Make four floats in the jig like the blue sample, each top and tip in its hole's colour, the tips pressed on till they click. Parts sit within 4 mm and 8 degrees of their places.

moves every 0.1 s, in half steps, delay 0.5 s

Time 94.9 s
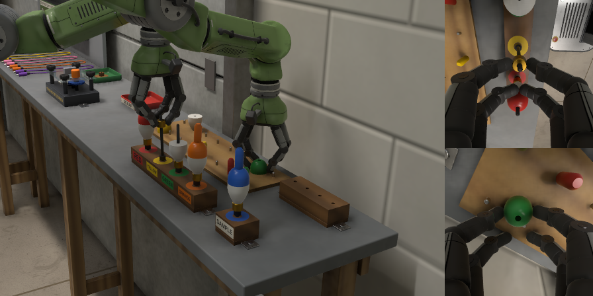C521 R523621543500600500406500535032t518476646i518524646m482517645r482482645e474530490 L469597537500600500416500446014t519515647i518485647m482493644r482509644e395552525

L498510499t500501500i500499500m500498500r500502500
L498504499t500502499i500498499m500497500r500503500
L498502499t500503499i500498499m500496500r500504500
L498498499t500502500i500498500m500498500r500502500
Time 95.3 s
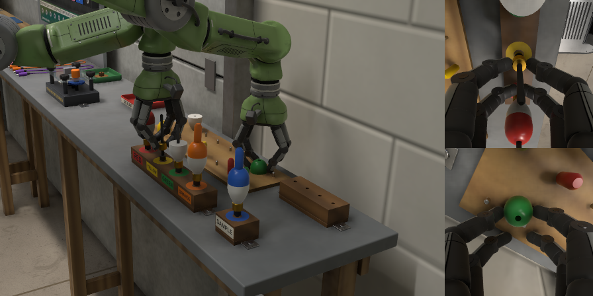C521 R523621543500600500406500535032t518476646i518524646m482517645r482482645e474530490 L469609537499600500416500446014t519515647i518485647m482493644r482509644e394557525

L499472497t500506500i500494500m500490501r500509501e504486501
L499442497t500504500m500489502r500509501e508476501
L498416499m500490502r500509502e512468503
L497402501t500501500e518460503
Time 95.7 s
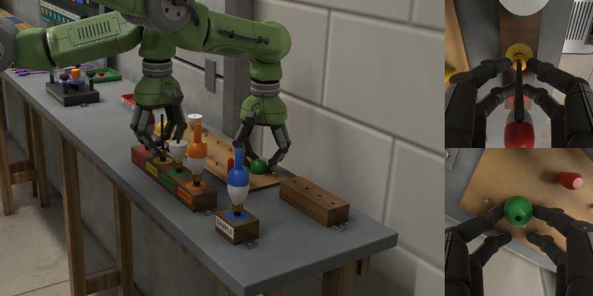C521 R523621543500600500406500535032t518476646i518524646m482517645r482482645e474530490 L470611537500600500416500446018t519517646i518483647m482491644r482511644e394558525

L502394507m500497501r500503501e523448507
R497494497 L506402522e524438509
R497472497500498500500 L515440555e531448519
R493446497501496498500 L522484588
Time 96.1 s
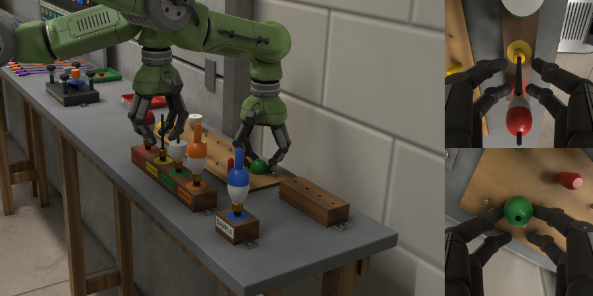C521 R523621543500600500406500535032t518476646i518524646m482517645r482482645e474530490 L469603537500600500416500446028t519522646i518478646m482482645r482519645e394555525

R471430491501490498500 L525516602
R447428481500482500500 L525532602m500499500
R430428477499480502500 L523540599
R420434475499480502500 L522544597
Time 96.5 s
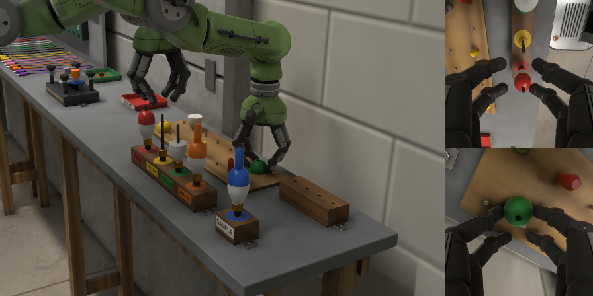C521 R523621542500600499406500535032t518476646i518524647m482517645r482482645e474530490 L470585539501600500416501446030t519523646i518477646m482478646r482522646e397545526

R416440474499478502500 L523550595
R414444473497478501500e446496462 L524552593
R412448472497478501500 L524554593
R412452472497478501500 L523554590
